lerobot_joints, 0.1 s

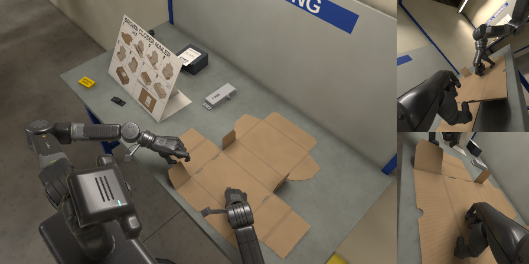R joints 45 29 -52 115 43 -77 17, 426 -29 -1, 1 0 -100, 68 73 1, 28, tips 15 17 107, 16 77 107, 6 44 75, -10 40 66, -21 39 59. L joints 10 75 -25 121 133 -23 -70, 398 200 67, 32 -50 -80, -42 68 -60, 24, tips 17 -22 105, 16 -77 107, 6 -44 74, -10 -40 66, -21 -39 59. Torso joints 277. Base. Camera 20 -314 1107, 40 45 -80, 75 -66 0
{"right_j1.pos": 44.8, "right_j2.pos": 28.7, "right_j3.pos": -52.3, "right_j4.pos": 115.3, "right_j5.pos": 43.1, "right_j6.pos": -77.2, "right_j7.pos": 16.8, "right_grip.pos": 30, "right_thumb_x.pos": 15.1, "right_thumb_y.pos": 16.9, "right_thumb_z.pos": 106.6, "right_index_x.pos": 16.0, "right_index_y.pos": 76.8, "right_index_z.pos": 107.4, "right_middle_x.pos": 6.3, "right_middle_y.pos": 43.7, "right_middle_z.pos": 74.6, "right_ring_x.pos": -9.8, "right_ring_y.pos": 40.1, "right_ring_z.pos": 66.5, "right_little_x.pos": -21.3, "right_little_y.pos": 38.8, "right_little_z.pos": 59.1, "left_j1.pos": 9.8, "left_j2.pos": 75.2, "left_j3.pos": -25.0, "left_j4.pos": 120.8, "left_j5.pos": 132.7, "left_j6.pos": -23.0, "left_j7.pos": -69.5, "left_grip.pos": 25, "left_thumb_x.pos": 17.4, "left_thumb_y.pos": -21.6, "left_thumb_z.pos": 104.5, "left_index_x.pos": 16.0, "left_index_y.pos": -76.8, "left_index_z.pos": 107.5, "left_middle_x.pos": 6.3, "left_middle_y.pos": -43.9, "left_middle_z.pos": 74.3, "left_ring_x.pos": -10.0, "left_ring_y.pos": -40.0, "left_ring_z.pos": 65.9, "left_little_x.pos": -21.1, "left_little_y.pos": -39.2, "left_little_z.pos": 59.4, "t1.pos": 277.5, "forward.pos": 0.0, "left.pos": 0.0, "turn_left.pos": 0.0}

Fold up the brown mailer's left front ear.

{"right_j1.pos": 44.1, "right_j2.pos": 28.6, "right_j3.pos": -52.8, "right_j4.pos": 114.6, "right_j5.pos": 42.7, "right_j6.pos": -76.4, "right_j7.pos": 16.6, "right_grip.pos": 32, "right_thumb_x.pos": 18.6, "right_thumb_y.pos": 15.5, "right_thumb_z.pos": 106.8, "right_index_x.pos": 15.1, "right_index_y.pos": 79.9, "right_index_z.pos": 108.9, "right_middle_x.pos": 5.5, "right_middle_y.pos": 43.8, "right_middle_z.pos": 74.0, "right_ring_x.pos": -9.9, "right_ring_y.pos": 40.2, "right_ring_z.pos": 66.7, "right_little_x.pos": -20.7, "right_little_y.pos": 38.9, "right_little_z.pos": 59.9, "left_j1.pos": 26.7, "left_j2.pos": 72.8, "left_j3.pos": -40.3, "left_j4.pos": 124.2, "left_j5.pos": 106.5, "left_j6.pos": -21.5, "left_j7.pos": -40.9, "left_grip.pos": 27, "left_thumb_x.pos": 18.9, "left_thumb_y.pos": -18.1, "left_thumb_z.pos": 105.7, "left_index_x.pos": 16.0, "left_index_y.pos": -76.9, "left_index_z.pos": 107.1, "left_middle_x.pos": 6.4, "left_middle_y.pos": -43.9, "left_middle_z.pos": 74.4, "left_ring_x.pos": -10.1, "left_ring_y.pos": -40.0, "left_ring_z.pos": 65.3, "left_little_x.pos": -21.6, "left_little_y.pos": -39.2, "left_little_z.pos": 59.5, "t1.pos": 277.1, "forward.pos": 0.0, "left.pos": 0.0, "turn_left.pos": 0.0}
